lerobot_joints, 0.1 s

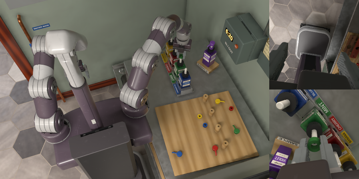R joints 50 40 19 79 0 42 162, 360 -547 218, 0 0 -100, 54 84 0, 24. L joints -22 29 19 104 0 28 22, 411 47 217, 0 0 -100, 0 -100 0, 94. Torso joints 824. Base. Camera -597 -76 1511, 54 -10 -84, -29 -95 -8
{"right_j1.pos": 50.1, "right_j2.pos": 40.5, "right_j3.pos": 18.7, "right_j4.pos": 78.6, "right_j5.pos": 0.1, "right_j6.pos": 42.3, "right_j7.pos": 162.3, "right_grip.pos": 25, "left_j1.pos": -21.9, "left_j2.pos": 29.4, "left_j3.pos": 19.2, "left_j4.pos": 103.6, "left_j5.pos": 0.0, "left_j6.pos": 27.8, "left_j7.pos": 21.9, "left_grip.pos": 100, "t1.pos": 824.2, "forward.pos": 0.0, "left.pos": 0.0, "turn_left.pos": 0.0}

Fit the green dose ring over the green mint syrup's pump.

{"right_j1.pos": 50.1, "right_j2.pos": 41.6, "right_j3.pos": 19.4, "right_j4.pos": 78.3, "right_j5.pos": 0.1, "right_j6.pos": 40.6, "right_j7.pos": 162.3, "right_grip.pos": 22, "left_j1.pos": -21.9, "left_j2.pos": 29.3, "left_j3.pos": 19.2, "left_j4.pos": 103.6, "left_j5.pos": 0.0, "left_j6.pos": 27.8, "left_j7.pos": 21.9, "left_grip.pos": 100, "t1.pos": 824.2, "forward.pos": 0.0, "left.pos": 0.0, "turn_left.pos": 0.0}
